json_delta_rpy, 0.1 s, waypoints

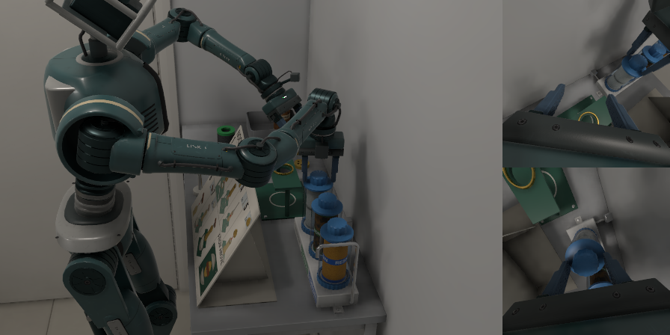R 539 21 204, 0 -1 -100, 99 -13 0, 62. L 521 214 230, 55 -48 -69, -65 -76 0, 77. Base. Camera 267 -1341 1070, 6 85 -52, 100 -8 -1

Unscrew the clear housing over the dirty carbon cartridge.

{"right": {"position": {"x": 1.1, "y": -10.4, "z": 45.1}, "rotation": {"roll": 0.1, "pitch": -0.1, "yaw": -0.3}}, "left": {"position": {"x": 0.0, "y": 0.0, "z": -0.1}, "rotation": {"roll": 0.1, "pitch": 0.0, "yaw": -0.7}}, "base": {"forward": -0.2, "left": -0.1, "turn_left": 0.0}}
